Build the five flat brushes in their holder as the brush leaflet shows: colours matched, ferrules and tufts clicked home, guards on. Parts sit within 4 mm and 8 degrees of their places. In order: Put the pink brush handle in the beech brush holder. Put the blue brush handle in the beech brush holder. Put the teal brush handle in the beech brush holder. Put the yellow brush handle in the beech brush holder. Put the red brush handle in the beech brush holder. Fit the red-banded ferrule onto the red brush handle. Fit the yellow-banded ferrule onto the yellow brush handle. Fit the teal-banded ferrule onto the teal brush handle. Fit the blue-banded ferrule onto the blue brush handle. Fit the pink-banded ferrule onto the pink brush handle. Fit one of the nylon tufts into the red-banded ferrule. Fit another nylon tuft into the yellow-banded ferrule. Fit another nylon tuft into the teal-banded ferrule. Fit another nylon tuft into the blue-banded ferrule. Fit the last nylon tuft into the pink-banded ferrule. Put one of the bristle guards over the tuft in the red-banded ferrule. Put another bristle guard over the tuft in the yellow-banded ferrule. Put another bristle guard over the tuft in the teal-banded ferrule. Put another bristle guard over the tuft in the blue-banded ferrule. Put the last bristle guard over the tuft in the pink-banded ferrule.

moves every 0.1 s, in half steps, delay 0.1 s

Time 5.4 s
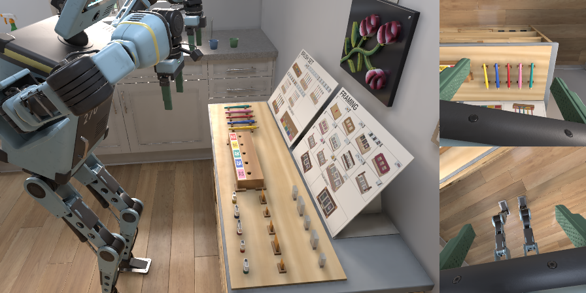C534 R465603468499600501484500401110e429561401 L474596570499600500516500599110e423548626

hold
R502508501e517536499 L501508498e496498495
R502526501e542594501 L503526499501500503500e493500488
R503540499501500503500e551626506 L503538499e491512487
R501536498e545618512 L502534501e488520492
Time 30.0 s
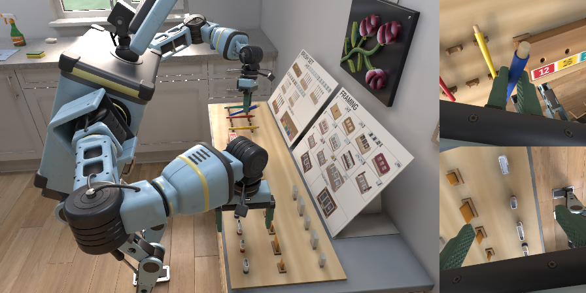C534 R511654389498600501400499493110e445600349 L523648531496594467455469416014e473584606

L497492401467536462500
L497496401466534464500
L497496401466534464500
L495498401466534464500
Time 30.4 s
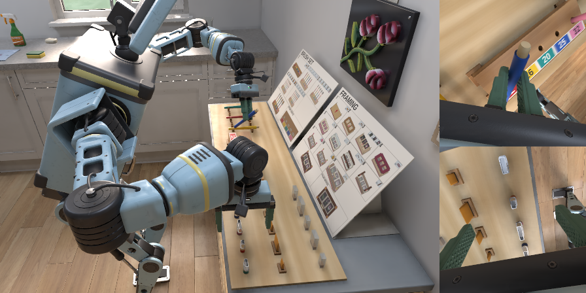C534 R511654389498600501400498493110e445600349 L522646509510582444426468441014e476590604

L495500401466534464500
L493498400465536463500e525550473
L492498402466536464500e524558470
L491498406468532465500
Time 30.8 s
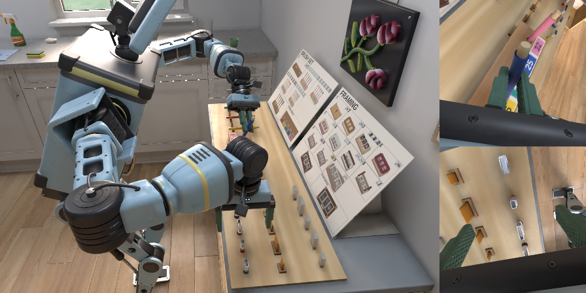C534 R511654389499600501400499493110e445600349 L521645487511562422406481471014e481601599

L494498417471528467500
L494498432475524472500
L495500452483518482500
L498500470489510488500
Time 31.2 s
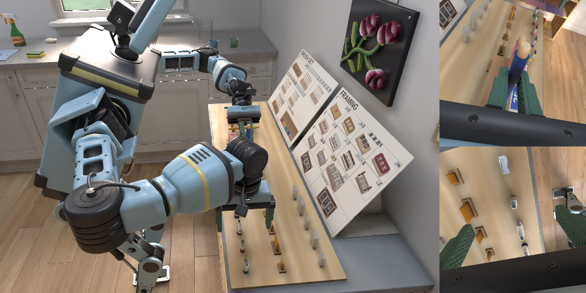C534 R511654389498600501400498493110e445600349 L519645472506545411400497491014e484616592

L497498486
L499500497
hold
hold
hold
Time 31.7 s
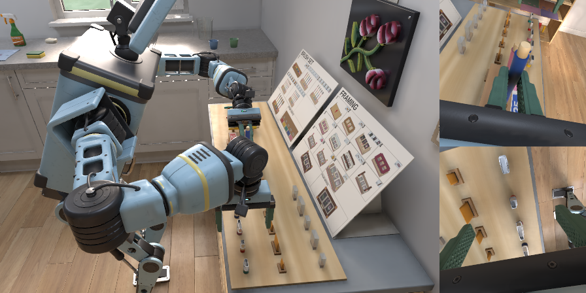C534 R511654389498600501400499493110e445600349 L519645470506542410400500493014e484618591

L498510499
L498518499
L500522500
L500524500
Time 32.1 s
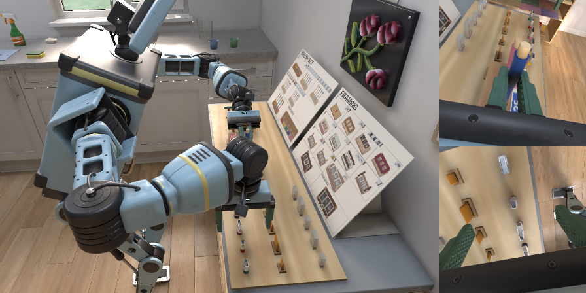C534 R511654389498600501400499493110e445600349 L519648470506542410400499493014e484620591

L498534499
L500540500
L500532500
L500518500
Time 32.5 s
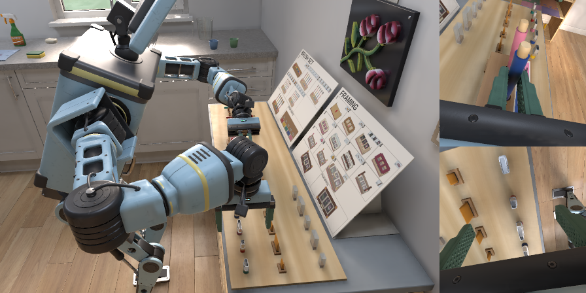C534 R511654389498600501400499493110e445600349 L519655470506542410400499493014e483625590

L500508500
hold
hold
L500500500498502499522
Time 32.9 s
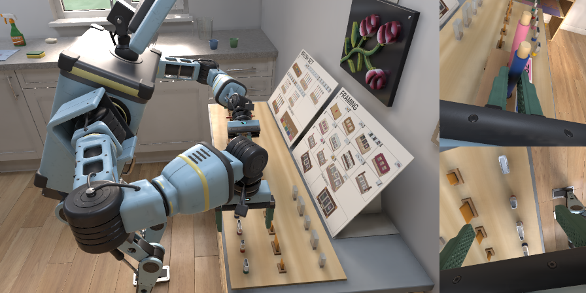C534 R511654389498600501400499493110e445600349 L519656470506542410400500493014e483625590

hold
L500500500500500500500
hold
L500498504
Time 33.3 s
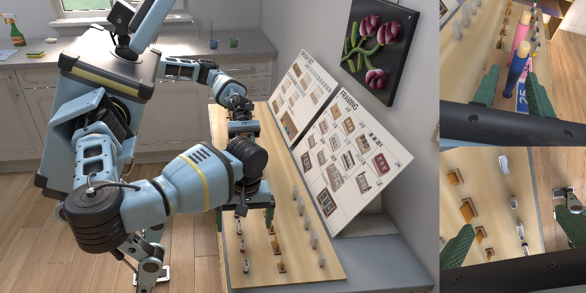C534 R511654389498600501400499493110e445600349 L519656470506542409400500494036e483626590

L499490521
L497482541501498503500
L500486567510490511500
L503494588519482519500e478440560
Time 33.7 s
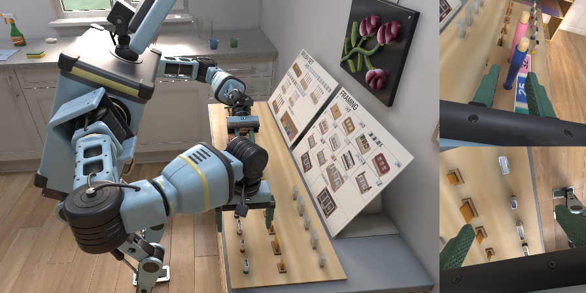C534 R511654389498600501400499493110e445600349 L518654479507545411401496490036e480622597

L504500600523476527500e473428561
L505504606529470533500
L506504609529468536500
L505506610531468537500
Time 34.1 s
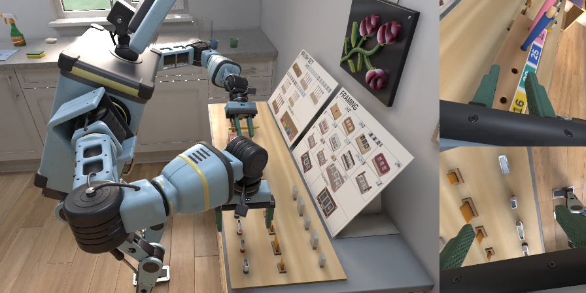C534 R511654389498600501400499493110e445600349 L520654502513564424408478467036e473607610

L504508612531468537500
L504506612532468535500e470450528
L504504612532468535500
L501504613532468535500
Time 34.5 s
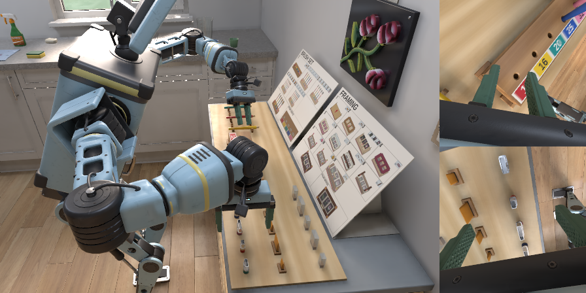C534 R511654389498600501400499493110e445600349 L521655527510582444428467439036e466597616

L499506612531468537500
L501506613531468537500
L500506614533468538500e494474501
L498506613534468536500e499476497
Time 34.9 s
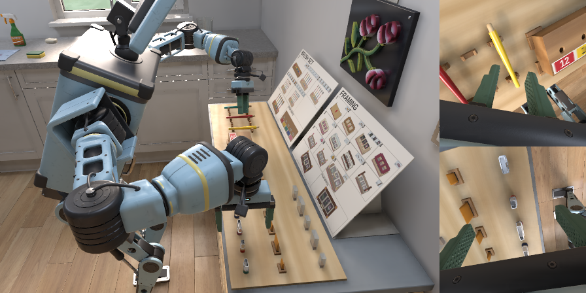C534 R511654389498600501400499493110e445600349 L520656552496594466455468417036e463592618

L498506610532468535500e506486494
L498510610531468537500e511492490
L498514610531468537500e519496486
L497518605532468535500e524500482
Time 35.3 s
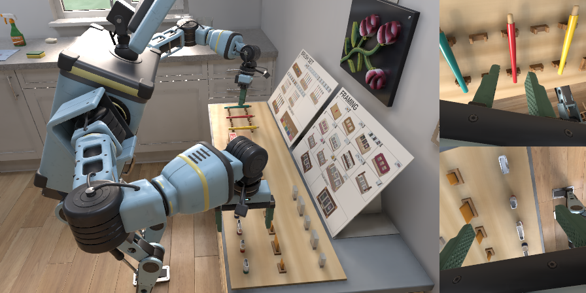C534 R511654389498600501400499493110e445600349 L520658577477596485485481403036e464590617

L496524590530472531500e523506479
L498528570524478525500e527510477
L499528542517484518500
L498526518511490512500
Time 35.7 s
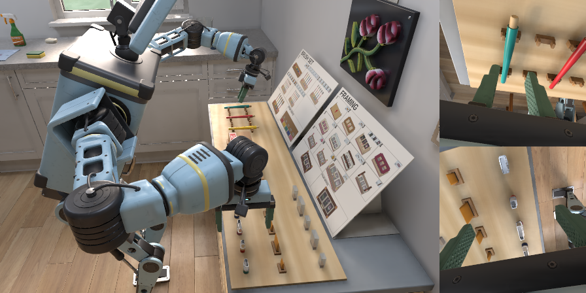C534 R511654389499600501400499493110e445600349 L519663592460592496505498400036e469592613

L500516504506496506500
L500506500
hold
hold
L500518500
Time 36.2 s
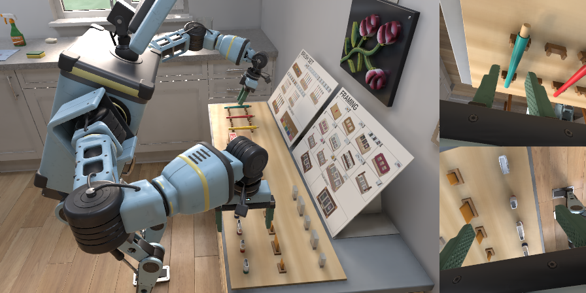C534 R511654389498600501400499493110e445600349 L519665593458591497507500400036e470593612

L500534500
L500536500
L500528500
L500518500
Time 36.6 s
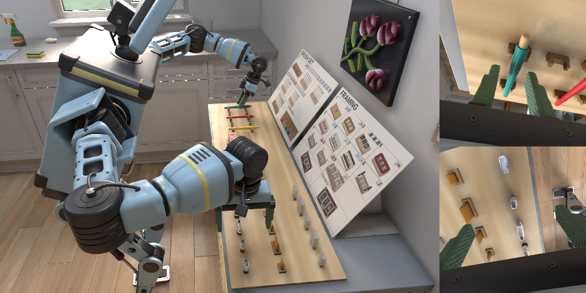C534 R511654389498600501400498493110e445600349 L519672593458591497507500400036e471597611

L498508499500500500464
hold
L500502500
hold
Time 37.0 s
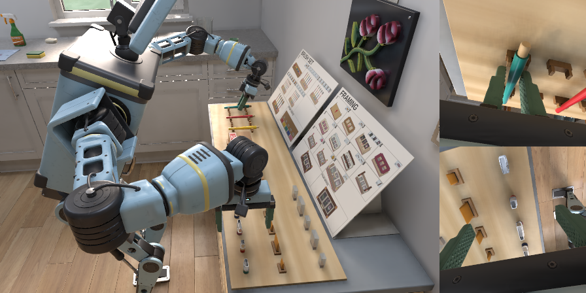C534 R511654389498600501400499493110e445600349 L519673593458591497507500400013e472597611

L500496500
L501480498498502499500
L502456497494506494500
L504432486485516483500
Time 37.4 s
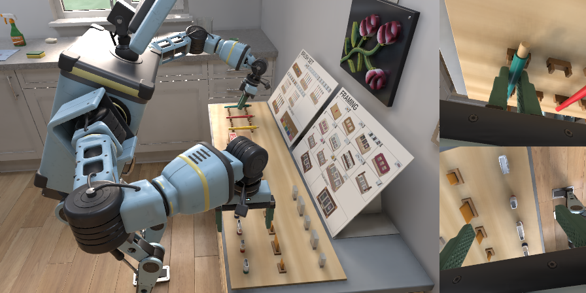C534 R511654389498600501400498493110e445600349 L519670593458591497506499400013e470595612

L507418471477524473500
L505422448473528468500
L503434426470532469500e462478526
L504450410470532469500e473482516
